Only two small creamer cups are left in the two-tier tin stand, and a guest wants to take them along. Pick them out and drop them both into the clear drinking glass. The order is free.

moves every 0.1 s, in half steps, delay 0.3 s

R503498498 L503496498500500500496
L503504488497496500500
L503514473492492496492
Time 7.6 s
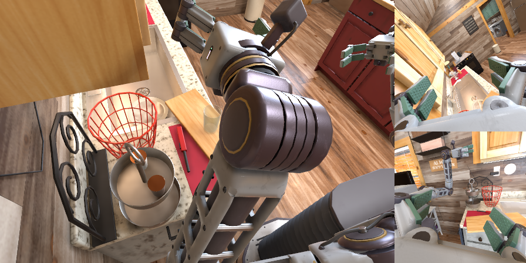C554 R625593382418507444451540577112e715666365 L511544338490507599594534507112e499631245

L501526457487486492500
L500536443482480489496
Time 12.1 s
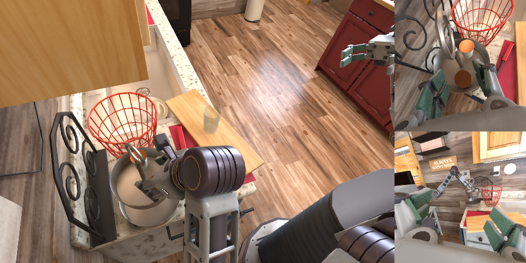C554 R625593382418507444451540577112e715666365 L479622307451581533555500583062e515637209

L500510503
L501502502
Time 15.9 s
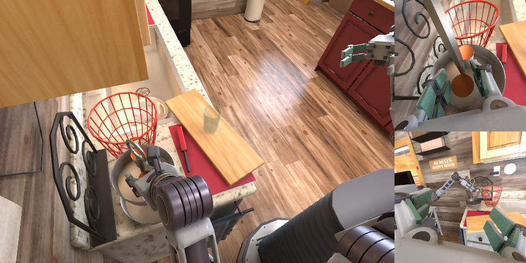C554 R625593382418507444451540577112e715665365 L471630313455571554577500564044e524647204

L512478496500500500496
L523458491
L531438485
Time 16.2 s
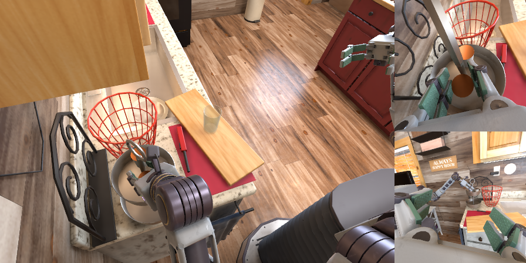C554 R625593382418507444451540577112e715665365 L471630313455571554577500564042e524647204

L536426481e475478513
L545424470e480480510
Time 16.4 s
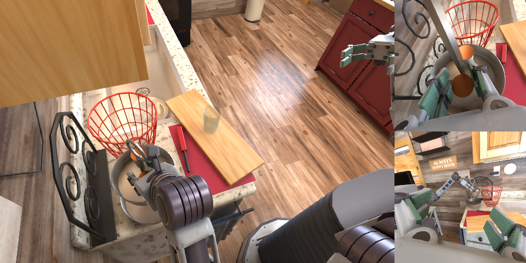C554 R625593382418507444451540577112e715665365 L471628312455571554577500564042e524647204

L555432460
L565456480
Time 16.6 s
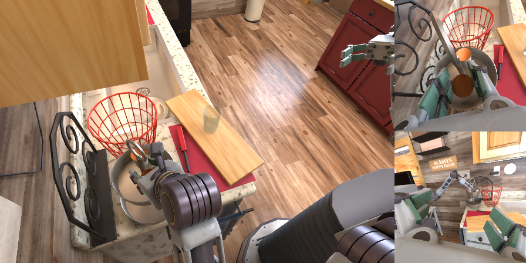C554 R625593382418507444451540577112e715665365 L474622311455571554577500564042e522646206

L572480514
L566504556
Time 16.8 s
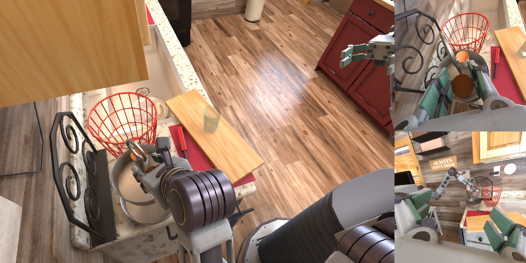C554 R625593382418507444451540577112e715666365 L478615308455571554577500564042e520644207

L557520584500500500500
L552526598
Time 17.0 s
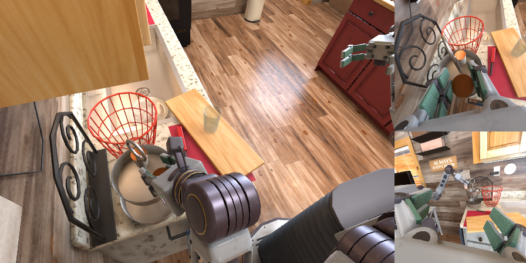C554 R625593382418507444451540577112e715665365 L485610305455571555577500564042e520644207

L552526598501498502500
L551526596500494500500
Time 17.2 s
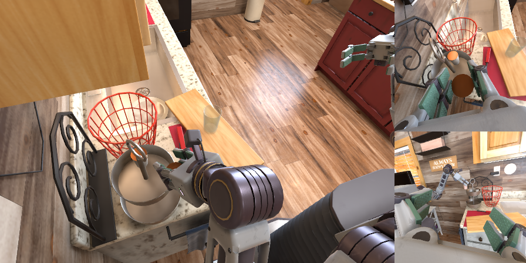C554 R625593382418507444451540577112e715665365 L492610310455571554576500564042e517641209

L552526594502492499500
L547522587503490500500e454424576
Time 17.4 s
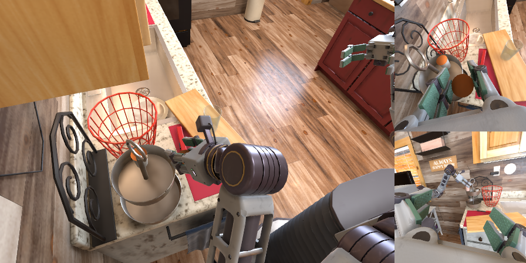C554 R625593382418507444451540577112e715665365 L497613321454571554576500565042e512636213

L544520580503490500500e463426582
L540518575501490502500e469416583
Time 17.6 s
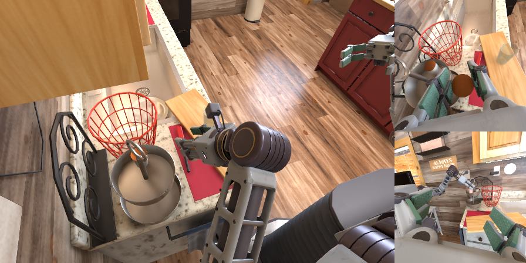C554 R625593382418507444451540577112e715665365 L502617331453571552575501567042e507628218

L538518571501490502500e479406580
L538520571500490500500
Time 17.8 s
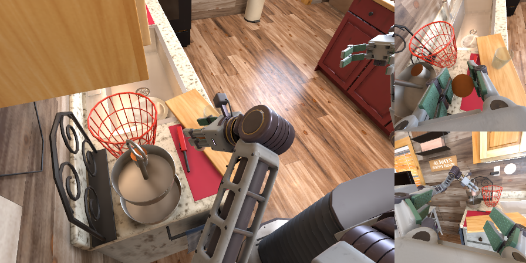C554 R625593382418507444451540577112e715665365 L507620341451571550572500569042e502619226

L538516571502490499500
L539518570502490499500
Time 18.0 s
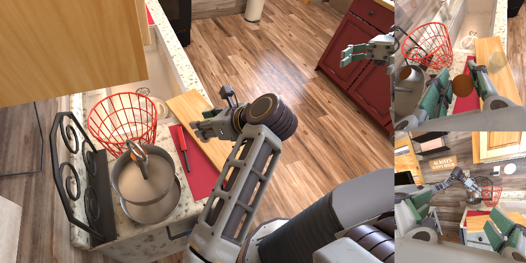C554 R625593382418507444451540577112e715665365 L511622349449571549569501572042e498611234

L539518570502492499500
L539518573500492500500
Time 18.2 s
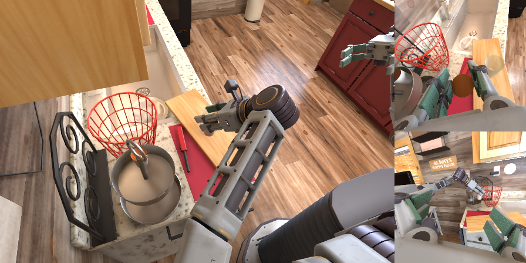C554 R625593382418507444451540577112e715665365 L514624356446571546566501575042e497601243

L540518575502490499500
L537516567503490500500e528458599
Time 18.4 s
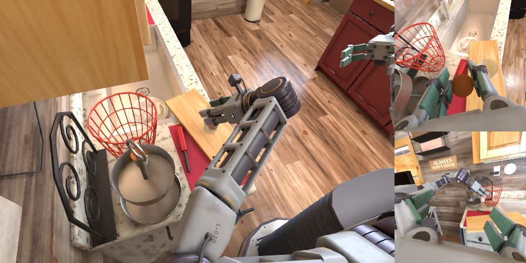C554 R625593382418507444451540577112e715665365 L518627364445571544563501578042e497591253

L530512555503494500500
L518506531
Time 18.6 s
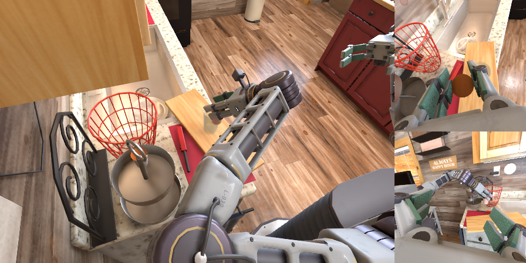C554 R625593382418507444451540577112e715665365 L522629372443571542560501580042e499583263

L507500510500498500500
hold
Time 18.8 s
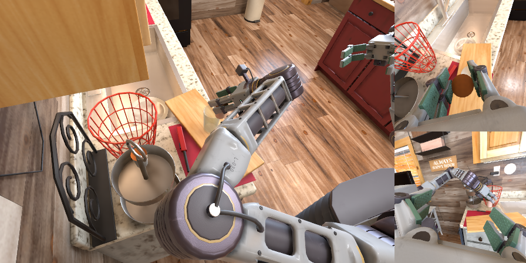C554 R625593382418507444451540577112e715665365 L526631379442571540557501582042e502578274

hold
hold
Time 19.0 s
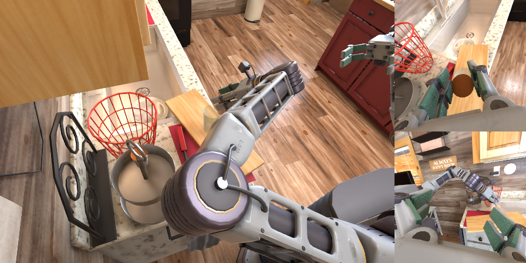C554 R625593382418507444451540577112e715665365 L528633383441570539556501583042e504577279

hold
L500496500
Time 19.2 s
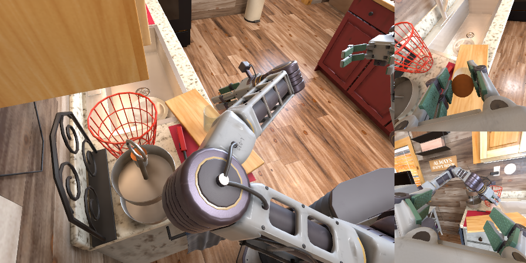C554 R625593382418507444451540577112e715665365 L528633383441570539555501583042e505576279

L499496498
hold
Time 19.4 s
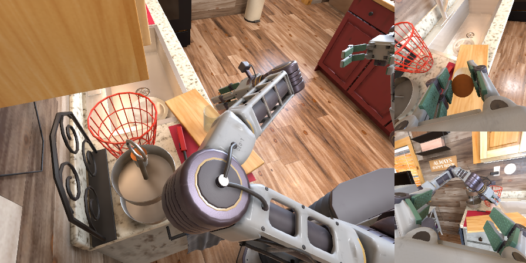C554 R625593382418507444451540577112e715665365 L528633383441571539555501583042e504576279

L500496497
hold
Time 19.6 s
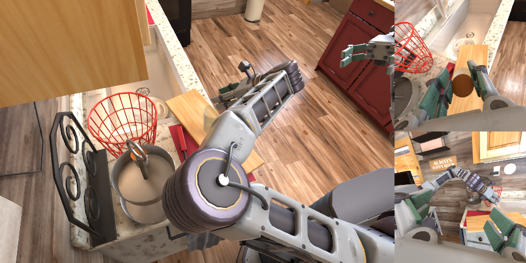C554 R625593382418507444451540577112e715665365 L528633384441571539555501583042e504576279

hold
L488500507
L475504516e502496503
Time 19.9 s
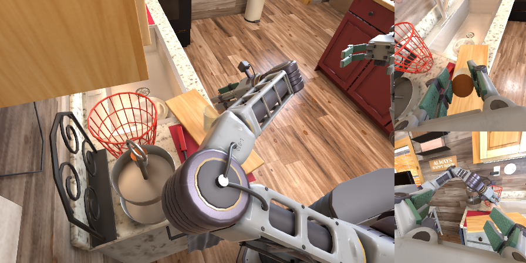C554 R625593382418507444451540577112e715665365 L527632383441571539555501583042e504576279

L464516522e505494506
L465526521e504496509
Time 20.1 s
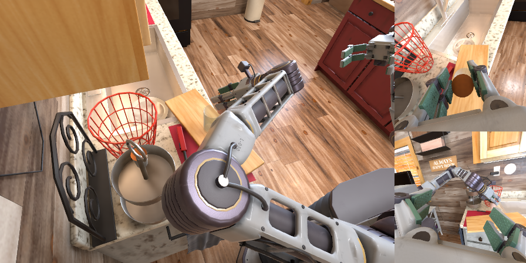C554 R625593382418507444451540577112e715665365 L527632384441571539555501583042e504576279

L478538514
L492542506
